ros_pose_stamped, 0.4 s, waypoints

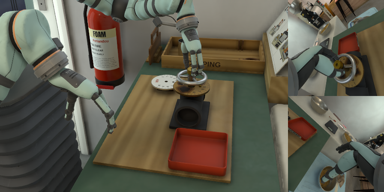R 427 -178 236, 0 0 -100, 100 0 0, 81, tips 13 -10 103, 18 89 104, 3 90 105. L 525 222 175, -1 1 -100, -68 74 2, 32, tips 13 -17 105, 17 -61 105, 4 -61 105. Base. Camera 742 -618 599, -35 79 -51, 92 38 -5
right_pose: {position: {x: 0.4274, y: -0.1776, z: 0.2364}, orientation: {x: -0.707, y: -0.707, z: 0.001, w: 0.000}}
right_gripper: {position: 0.0806}
right_thumb: {thumb_x: 0.0126, thumb_y: -0.0103, thumb_z: 0.1033}
right_index: {index_x: 0.0178, index_y: 0.0890, index_z: 0.1043}
right_middle: {middle_x: 0.0034, middle_y: 0.0896, middle_z: 0.1053}
left_pose: {position: {x: 0.5254, y: 0.2220, z: 0.1748}, orientation: {x: 0.364, y: -0.932, z: -0.008, w: 0.001}}
left_gripper: {position: 0.0318}
left_thumb: {thumb_x: 0.0130, thumb_y: -0.0170, thumb_z: 0.1046}
left_index: {index_x: 0.0174, index_y: -0.0614, index_z: 0.1055}
left_middle: {middle_x: 0.0037, middle_y: -0.0614, middle_z: 0.1051}
base: {forward: 0.0000, left: 0.0000, turn_left: 0.000}

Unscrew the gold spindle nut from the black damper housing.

right_pose: {position: {x: 0.4274, y: -0.1776, z: 0.2363}, orientation: {x: -0.707, y: -0.707, z: 0.001, w: 0.000}}
left_pose: {position: {x: 0.5266, y: 0.2227, z: 0.1756}, orientation: {x: -0.029, y: -1.000, z: -0.002, w: -0.001}}
left_gripper: {position: 0.0319}
left_thumb: {thumb_x: 0.0131, thumb_y: -0.0168, thumb_z: 0.1045}
left_index: {index_x: 0.0174, index_y: -0.0616, index_z: 0.1055}
left_middle: {middle_x: 0.0037, middle_y: -0.0615, middle_z: 0.1050}
base: {forward: 0.0000, left: 0.0001, turn_left: 0.000}
